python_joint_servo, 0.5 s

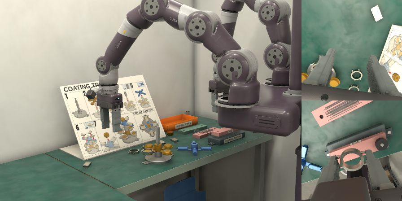R joints 6 12 31 124 -4 12 21, 322 -219 135, 1 -2 -100, -39 -92 1, 48. L joints 9 42 13 85 0 40 -112, 510 262 141, -1 0 -100, 98 -21 -1, 56. Torso joints 727. Base. Camera -443 1281 519, 59 -78 -20, -80 -60 -3
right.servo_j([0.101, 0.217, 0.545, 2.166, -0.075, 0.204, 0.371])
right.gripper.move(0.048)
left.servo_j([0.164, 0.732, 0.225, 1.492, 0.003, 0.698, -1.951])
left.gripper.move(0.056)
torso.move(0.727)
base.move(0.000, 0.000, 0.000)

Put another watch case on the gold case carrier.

right.servo_j([-0.392, 0.321, 0.540, 2.046, -0.011, 0.228, 0.722])
right.gripper.move(0.038)
left.servo_j([0.163, 0.729, 0.226, 1.495, 0.003, 0.694, -1.950])
